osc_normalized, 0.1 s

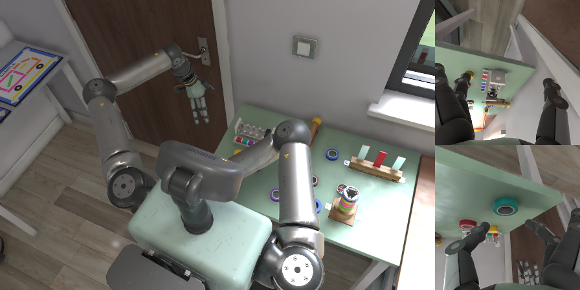R 363 151 52, 54 31 -79, -50 87 0, 63, tips 0 -41 145, 23 102 129, 0 40 147, -23 102 129. L 615 351 149, 18 -29 -94, 95 32 8, 126, tips 0 76 145, 23 -102 129, 0 -74 147, -23 -103 129. Base. Camera -163 -256 1250, 45 35 -82, 49 -87 -10

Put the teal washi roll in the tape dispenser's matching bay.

[0.002, 0.005, -0.073, 0.012, 0.015, -0.001, 0.04, 0.000, 0.015, 0.000, 0.000, 0.000, 0.000, 0.000, -0.014, 0.000, 0.000, 0.000, 0.000, 0.000, 0.000, 0.000, 0.000, 0.000, 0.000, -1.00, 0.000, 0.000, 0.000, 0.000, 0.000, 0.000, 0.000, 0.000, 0.000, 0.000, 0.000, 0.000, 0.000, 0.000, 0.000]
